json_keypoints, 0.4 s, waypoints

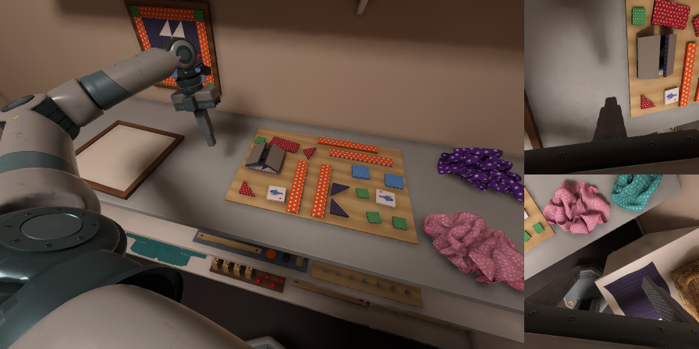R 452 -365 275, 0 0 -100, -32 -95 0, 128. L 516 509 118, -3 -24 -97, 35 -91 21, 0. Base. Head 34 47. Camera 121 46 587, 57 38 -73, 56 -83 0
{"right": {"points": [452.0, -364.8, 394.6, 476.2, -294.7, 274.7, 428.3, -434.7, 274.6]}, "left": {"points": [520.0, 538.1, 234.9, 519.7, 500.0, 120.6, 512.7, 518.3, 116.3]}, "base": [0.0, 0.0, 0.000], "head": [0.592, 0.813]}

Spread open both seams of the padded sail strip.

{"right": {"points": [451.8, -365.5, 394.1, 476.0, -295.3, 274.3, 428.0, -435.3, 274.0]}, "left": {"points": [628.7, 395.1, 244.8, 631.2, 383.1, 125.0, 624.7, 402.0, 124.7]}}
